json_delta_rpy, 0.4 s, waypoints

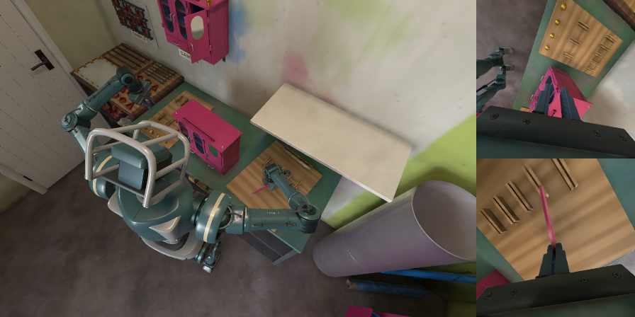R 406 -360 112, 15 -6 -99, -71 -70 -7, 3. L 466 340 390, 21 -11 -97, 98 -4 21, 20. Base. Camera -138 -344 1234, 48 16 -86, 36 -93 3

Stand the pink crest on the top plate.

{"right": {"position": {"x": -66.3, "y": 140.9, "z": 58.8}, "rotation": {"roll": 0.5, "pitch": -1.7, "yaw": -21.1}, "grip": 0.00}, "left": {"position": {"x": 0.0, "y": 0.1, "z": 0.1}}, "base": {"forward": 0.1, "left": 0.1, "turn_left": 0.0}}
